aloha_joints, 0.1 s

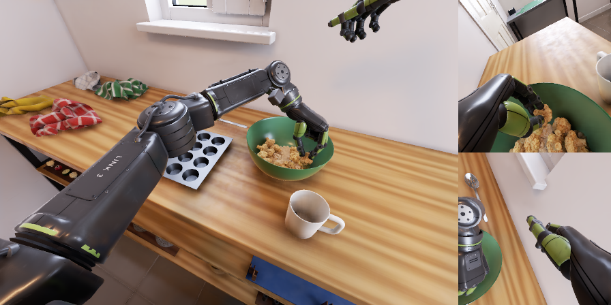R joints 121 18 -86 41 102 -84 -2, 622 -138 334, 0 -1 -100, 87 49 -1, 0, tips 64 96 80, 23 81 105, 5 84 111, -13 78 105, -32 69 91. L joints 92 2 -82 43 128 -78 -51, 531 -90 88, -23 -12 -97, 5 99 -13, 6, tips 14 -35 124, 24 -56 125, 6 -54 125, -10 -42 57, -22 -42 52. Torso joints 282. Base. Head 15 42. Camera 104 21 437, 72 19 -67, 26 -97 0
[1.597, 0.034, -1.440, 0.745, 2.234, -1.356, -0.896, 0.06, 0.014, -0.035, 0.124, 0.024, -0.056, 0.125, 0.006, -0.054, 0.125, -0.010, -0.042, 0.057, -0.022, -0.042, 0.052, 2.110, 0.307, -1.504, 0.708, 1.778, -1.465, -0.042, 0.00, 0.064, 0.096, 0.080, 0.023, 0.081, 0.105, 0.005, 0.084, 0.111, -0.013, 0.078, 0.105, -0.032, 0.069, 0.091, 0.282, 0.000, 0.000, 0.000, 0.261, 0.734]

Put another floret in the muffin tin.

[1.612, 0.052, -1.460, 0.774, 2.253, -1.340, -0.882, 0.00, 0.015, -0.043, 0.122, 0.023, -0.051, 0.124, 0.006, -0.051, 0.123, -0.010, -0.041, 0.057, -0.022, -0.041, 0.052, 2.114, 0.301, -1.503, 0.697, 1.779, -1.469, -0.047, 0.00, 0.064, 0.095, 0.079, 0.023, 0.081, 0.105, 0.005, 0.084, 0.111, -0.013, 0.079, 0.105, -0.032, 0.069, 0.091, 0.280, 0.000, 0.000, 0.000, 0.259, 0.734]
